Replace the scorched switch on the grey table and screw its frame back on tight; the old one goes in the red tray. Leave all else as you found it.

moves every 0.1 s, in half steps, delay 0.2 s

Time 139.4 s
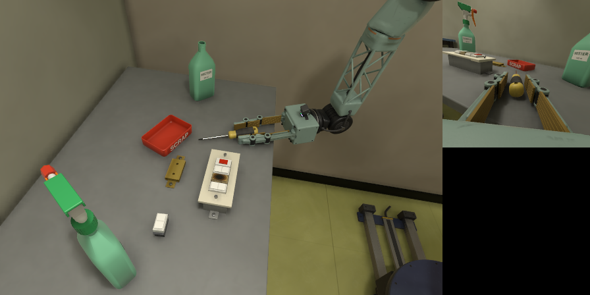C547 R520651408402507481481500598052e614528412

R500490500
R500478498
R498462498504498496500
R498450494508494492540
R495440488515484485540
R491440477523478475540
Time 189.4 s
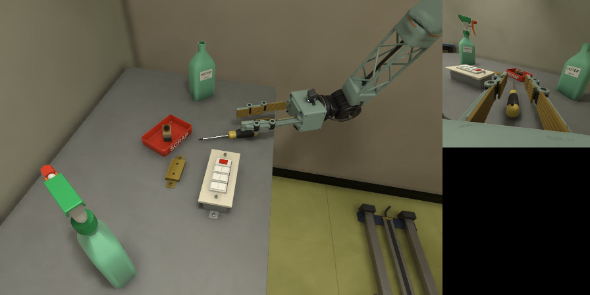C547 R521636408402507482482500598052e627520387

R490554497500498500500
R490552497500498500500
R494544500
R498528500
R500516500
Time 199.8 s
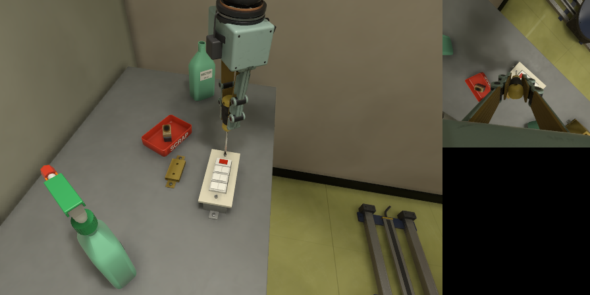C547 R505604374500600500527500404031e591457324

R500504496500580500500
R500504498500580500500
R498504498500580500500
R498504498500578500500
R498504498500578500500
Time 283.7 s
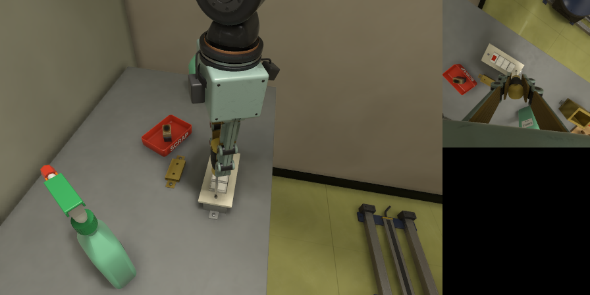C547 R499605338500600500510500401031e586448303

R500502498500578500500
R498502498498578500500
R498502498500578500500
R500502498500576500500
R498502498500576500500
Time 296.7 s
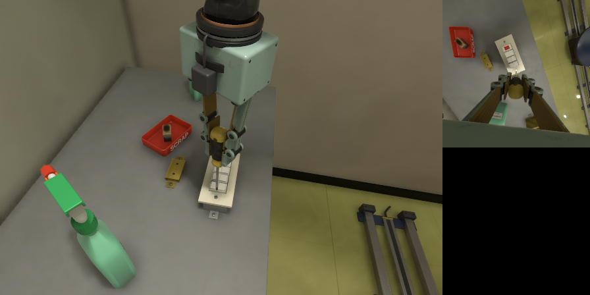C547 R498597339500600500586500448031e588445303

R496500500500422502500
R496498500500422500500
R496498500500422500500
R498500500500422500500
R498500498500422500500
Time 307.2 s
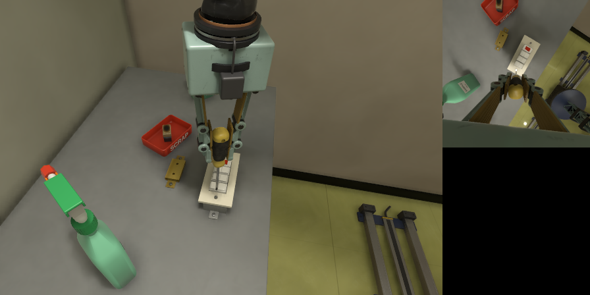C547 R497597339500600500594500533031e588446303

R498500498500422502500
R498500500500438502500
R498500500500456500500
R500500500500476500500
R500498498500492500500
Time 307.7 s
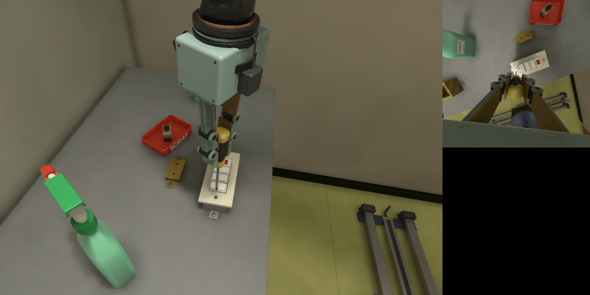C547 R497597339500600500556500583031e588446303

R500498500
hold
hold
R500500500500498500500
R500506500
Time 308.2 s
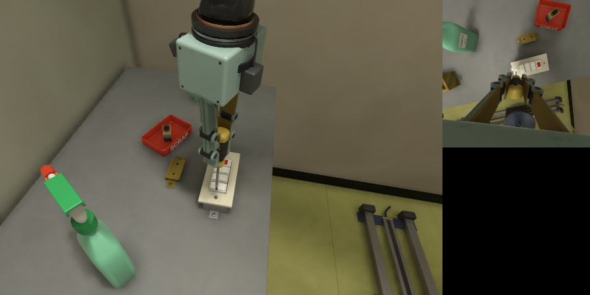C547 R497597339500600500553500585031e588446303

R502516498
R502526498
R500532500
R500530500
R500522500500502500500
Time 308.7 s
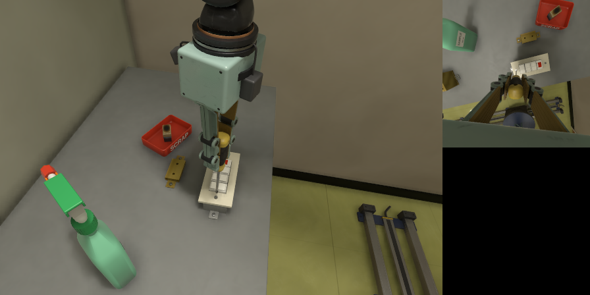C547 R497602339500600500552500585031e586449303

R500510500500512500500
R502504502500530500500
R502504502500552500500
R502504502500568500500
R502504502500576498500
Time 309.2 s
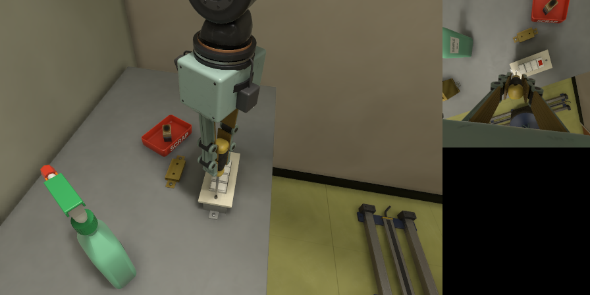C547 R497605339499600499570501571031e586450304

R502504502500578498500
R504506500500578500500
R504504500500580500500
R502504500500578498500
R502504500500578498500
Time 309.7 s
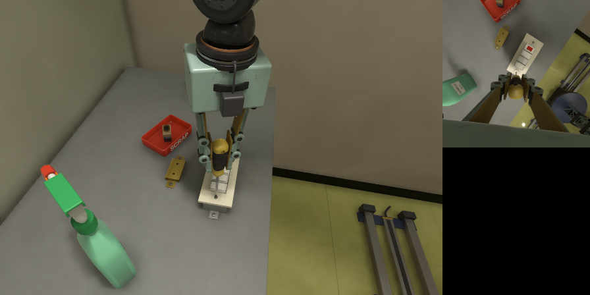C547 R498605339499600500600501507031e586449304

R504504498500578500500
R504504498500578500500
R502504500500578498500
R502504498500578498500
R502502498500578500500
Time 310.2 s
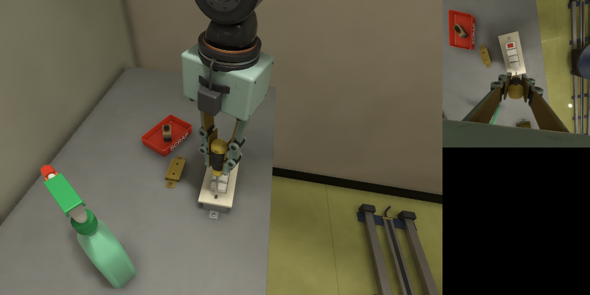C547 R499605339500600500578500438031e586449304

R502502498500578500500
R500502498500568500500
R500502498500552500500
R500502498500532500500
R500502500500514500500
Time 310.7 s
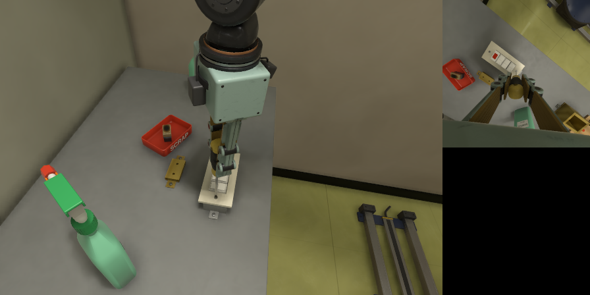C547 R499605339500600500525500403031e586449303

hold
hold
hold
R500502498502514500500
R500502498500530500500
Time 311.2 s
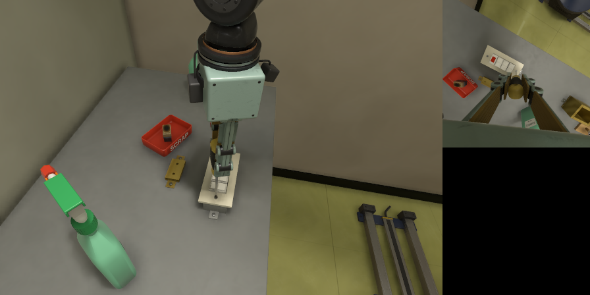C547 R499605339500600500519500402031e586449304

R500502498500548500500
R500502500500562500500
R498502498500570500500
R500502498500572500500
R500502498500574500500
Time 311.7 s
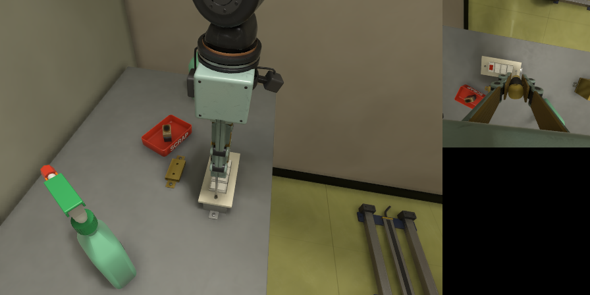C547 R499605338500600500473500404031e586449303

R498502498500574500500
R498502498500574500500
R498502500500572500500
R498502500500558500500
R500502500500542500500
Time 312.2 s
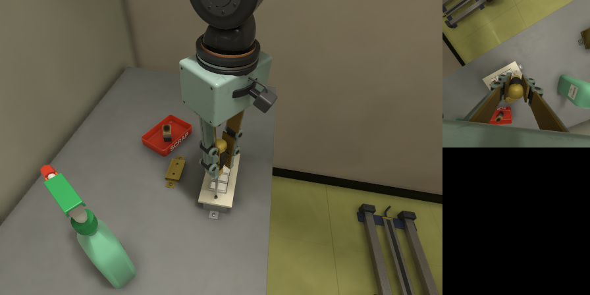C547 R498605337500600501420501440031e586449302

R500502500500524500500
hold
hold
hold
R500502502500504500500
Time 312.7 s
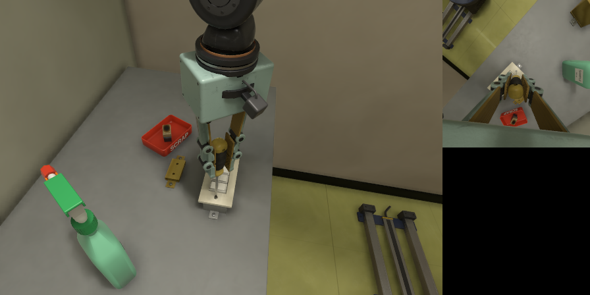C547 R498605337500600500411501454031e586449302

R500496502500502500500
R500488502
R501472510496506502500
R503456524492510504500
R505444552481520509500
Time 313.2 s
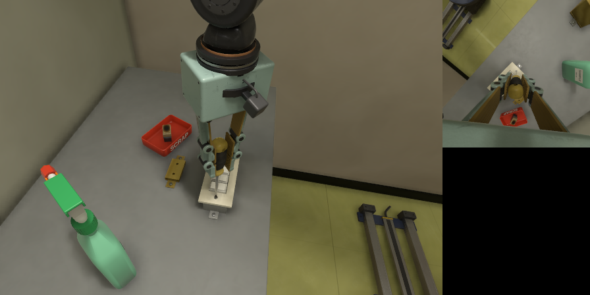C547 R499605338500600499411499454031e586449304

R510436581475532515500
R515476597463536518500
R518504607457538520500
R522508611455540524500
R524520611452542527500
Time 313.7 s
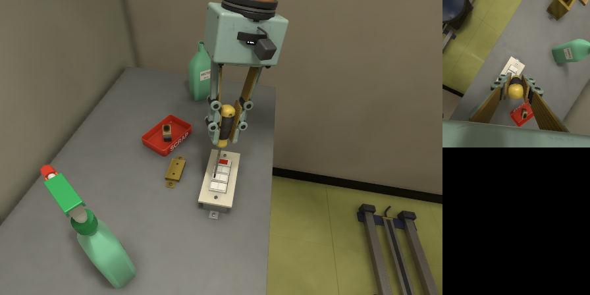C547 R502597358485596475403481483031e597450326

R526532610452544527500
R528540606452544527500
R529548598450546527500
R531556594450548527500
R529566584450548529500
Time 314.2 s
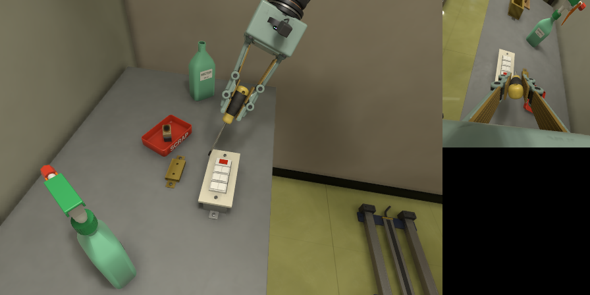C547 R509606386452573451412465533031e612470361

R530574574450550529500
R527582564450550527500
R523586553450548527500
R520592539453548525500
R517596527455548526500
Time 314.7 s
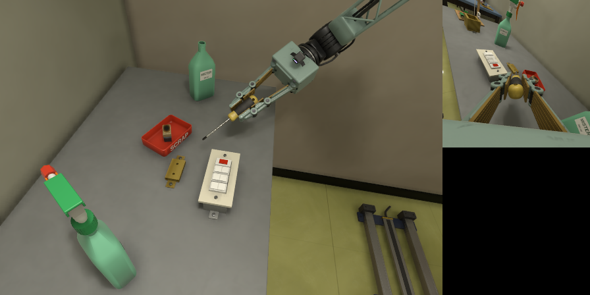C547 R516625404418535454445475580031e626502383

R513590513459544524500
R508582502465536518500
R506560498479522511500
R502540498490512505500
R500522498
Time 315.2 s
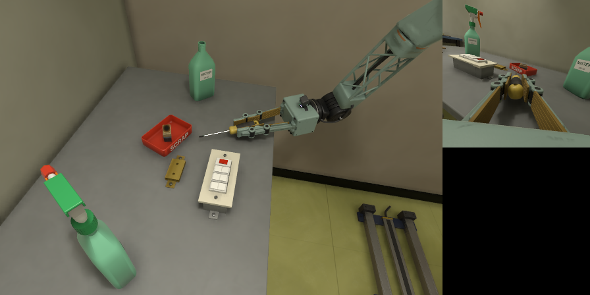C547 R519647408403507478478498597031e627533387

R500512498500500500522
hold
hold
hold
hold
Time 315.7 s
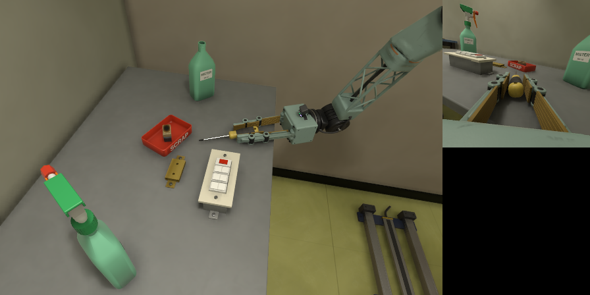C547 R519651408402506479479500598053e626537387

hold
R500490500
R500480500
R502464500500500496500
R504452500500500494540
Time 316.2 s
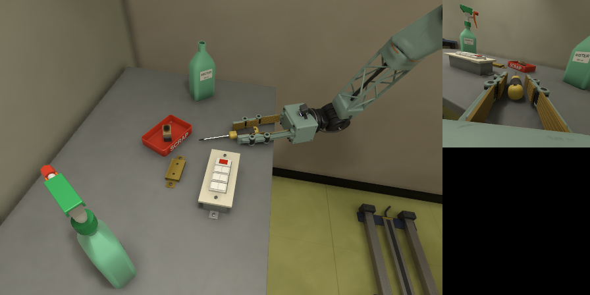C547 R519648408402506479479500598053e626534387

R510438503503498486540
R518438503505498476540
R524438501506498468540
R528444502508496464529
R528446502508496460500
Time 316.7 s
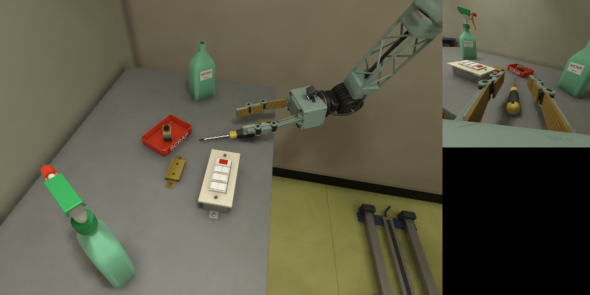C547 R523634408404521481481500598086e628507386

R532444504508496458500
R534444502508496456500
R536444502508498456500
R538442500508498454500
R532452502508498460500
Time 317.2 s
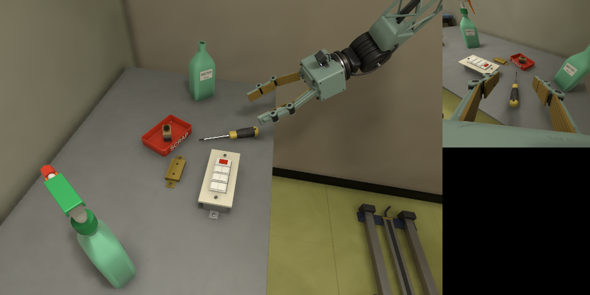C547 R532619408417553483480500598100e632470376

R522470505506498470500
R512488505503498482500
R504496502
hold
hold
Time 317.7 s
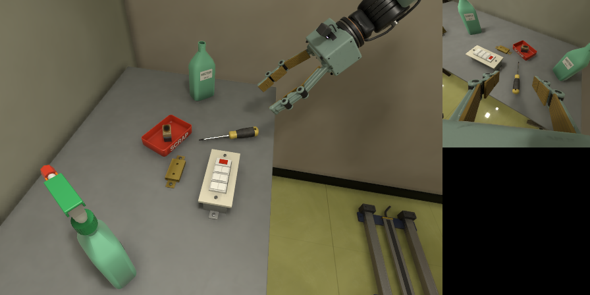C547 R537612409431570485479500598100e633454368

hold
hold
hold
hold
hold
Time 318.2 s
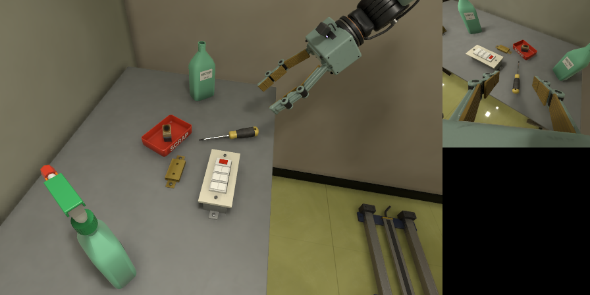C547 R537612409431571485479500598100e633454368

hold
hold
hold
hold
hold
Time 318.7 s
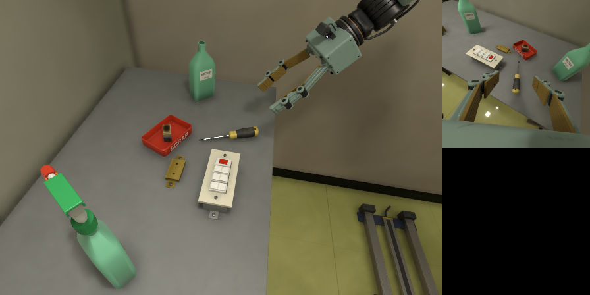C547 R537612409431571485479500598100e633454368

done
